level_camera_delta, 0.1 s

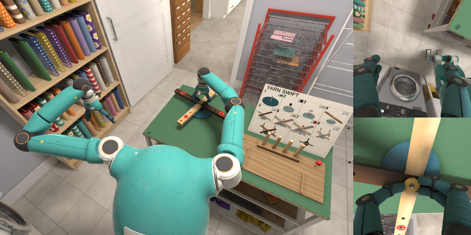R 118 878 895, -2 100 1, -90 -2 44, 23, tips 0 -22 130, 12 18 131, -12 18 131. L -452 745 656, 0 100 0, 98 0 -20, 126, tips 0 75 145, 12 -74 147, -12 -74 147. Base. Camera 955, -4 75 66, 100 5 0

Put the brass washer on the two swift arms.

R500501500500500500485t500507496i500494497m500494497
